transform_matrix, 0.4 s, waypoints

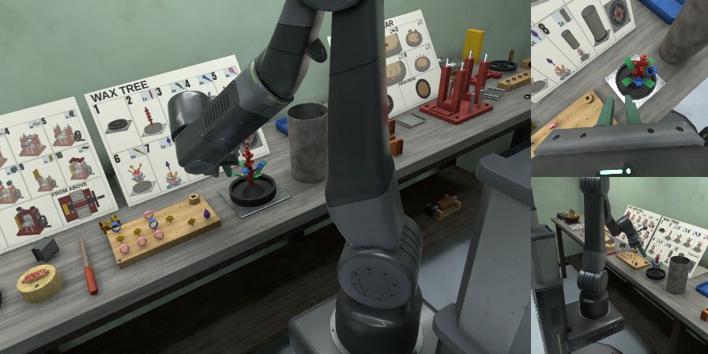R 451 108 121, 45 -30 -84, -56 -83 0, 19. Base. Camera -280 338 584, 76 -35 -54, -47 -88 -10
matrix: 0.696 -0.557 0.453 0.451 -0.468 -0.830 -0.303 0.108 0.545 -0.001 -0.838 0.121; gripper: 0.019
base: 0.000 0.000 0.000

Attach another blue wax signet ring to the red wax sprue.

matrix: 0.830 -0.081 0.552 0.464 -0.067 -0.997 -0.046 0.218 0.553 0.002 -0.833 0.102
